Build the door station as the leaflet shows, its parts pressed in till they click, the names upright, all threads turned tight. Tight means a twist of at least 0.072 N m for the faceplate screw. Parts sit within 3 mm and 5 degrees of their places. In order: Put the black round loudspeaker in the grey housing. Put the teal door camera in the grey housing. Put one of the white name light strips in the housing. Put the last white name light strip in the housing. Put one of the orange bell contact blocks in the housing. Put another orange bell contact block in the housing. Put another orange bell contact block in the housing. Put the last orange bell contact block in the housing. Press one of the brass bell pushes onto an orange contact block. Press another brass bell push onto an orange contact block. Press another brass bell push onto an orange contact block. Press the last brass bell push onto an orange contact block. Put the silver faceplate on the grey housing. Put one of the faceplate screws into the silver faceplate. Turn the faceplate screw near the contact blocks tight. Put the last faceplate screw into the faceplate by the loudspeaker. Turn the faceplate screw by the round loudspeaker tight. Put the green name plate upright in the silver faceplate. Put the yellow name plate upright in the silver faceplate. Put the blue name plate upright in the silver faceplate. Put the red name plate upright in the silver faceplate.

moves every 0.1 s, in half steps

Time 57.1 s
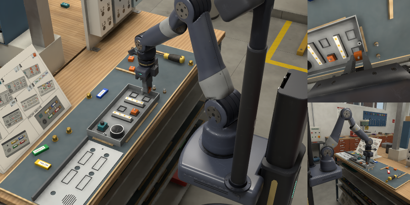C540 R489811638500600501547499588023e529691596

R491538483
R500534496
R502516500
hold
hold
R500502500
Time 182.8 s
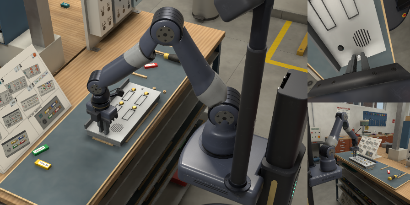C540 R449814580500600500587500451015e508695571

R502500500498392500500
R502500500498390500500
R502498502498390500500
R504498500500390500500
R502498500500392502500
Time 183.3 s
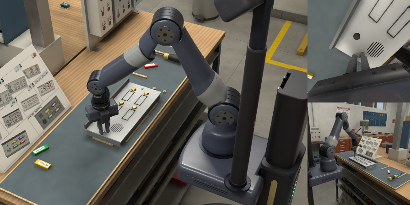C540 R449814580500600500587499550015e508695571

R502500500498392500500
R502500502500392500500
R502498502500390500500
R502498500500390500500
R502498500498390500500
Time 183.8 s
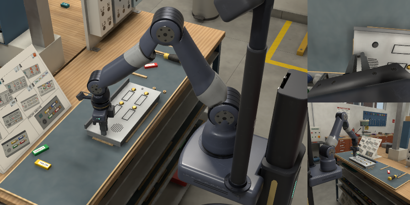C540 R449814580500600500502500600015e508695571

R502500500498390500500
R502498502500390500500
R502498500500390500500
R502498500500392500500
R502500500500392502500
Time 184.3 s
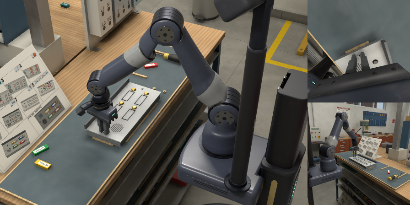C540 R449814580501600500415500553015e508695571

R502500500498390502500
R502498500498392500500
R502498502500392500500
R502498502500390500500
R502498500500390500500
